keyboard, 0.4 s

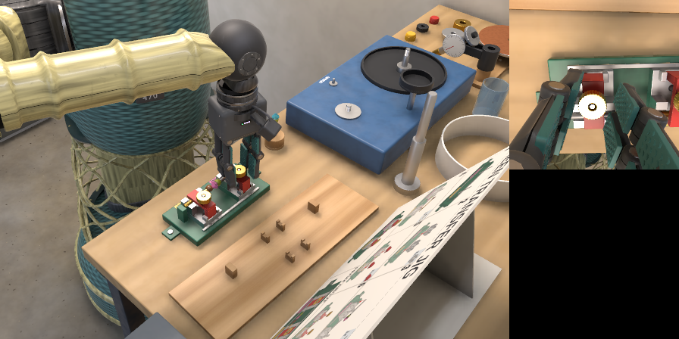R -23 624 671, 0 100 1, -87 0 -49, 32. Camera 697, 1 68 73, 100 -1 0

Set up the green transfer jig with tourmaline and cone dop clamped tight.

> q43
